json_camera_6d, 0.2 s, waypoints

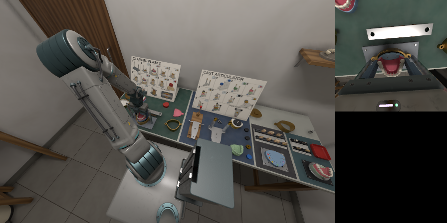R -187 23 809, 0 61 79, 94 27 -20, 75. Base. Head -74 54. Camera 732, 0 -59 -80
{"arm": {"position": [-0.187, 0.023, 0.809], "rotation": [0.332, -0.749, 0.573, 0.943, 0.265, -0.199], "gripper": 0.075}, "base": [0.000, 0.000, 0.000], "head": [-1.283, 0.934]}

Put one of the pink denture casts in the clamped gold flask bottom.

{"arm": {"position": [-0.188, 0.024, 0.810], "rotation": [0.331, -0.749, 0.574, 0.943, 0.265, -0.199], "gripper": 0.065}, "base": [0.000, 0.000, 0.001], "head": [-1.283, 0.934]}
